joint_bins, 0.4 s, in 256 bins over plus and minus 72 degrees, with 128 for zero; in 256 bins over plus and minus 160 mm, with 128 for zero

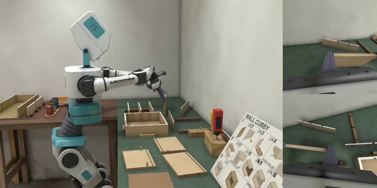R joints 95 -3 -91 60 -108 77 95, 626 70 124, 46 5 -89, -42 -86 -27, 0. L joints 86 52 -92 66 -57 35 -22, 724 296 125, 67 -49 -56, -41 -87 27, 0. Torso joints 288. Base. Camera -122 -1808 577, 29 94 -20, 96 -29 -2

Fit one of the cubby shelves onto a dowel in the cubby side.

129 132 128 133 128 129 130 0 127 127 130 124 130 131 124 1 128 128 128 128
